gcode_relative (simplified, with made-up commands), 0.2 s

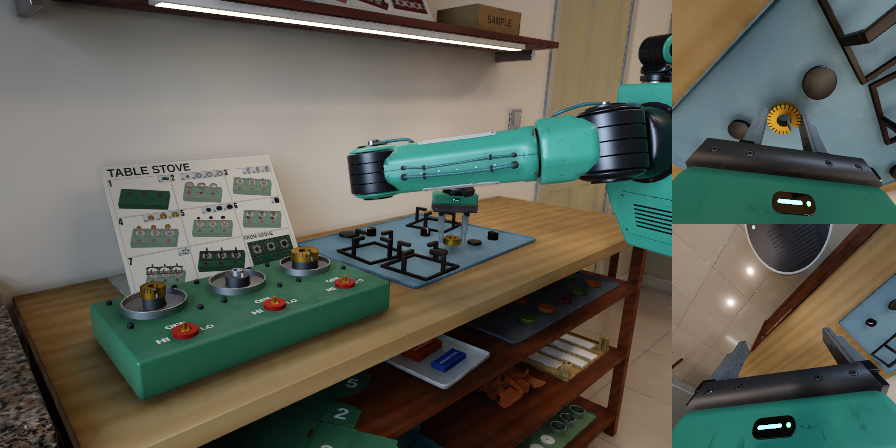R 342 -199 295, 0 0 -100, 28 96 0, 110. L 513 239 36, 0 0 -100, 44 90 0, 45. Base. Camera -522 961 381, 91 -35 -24, -36 -93 0

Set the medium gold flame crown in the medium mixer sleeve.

T2 G91 G1 X-11.4 Y30.4 Z25.2 A0.0 B0.0 C4.3 S35.5
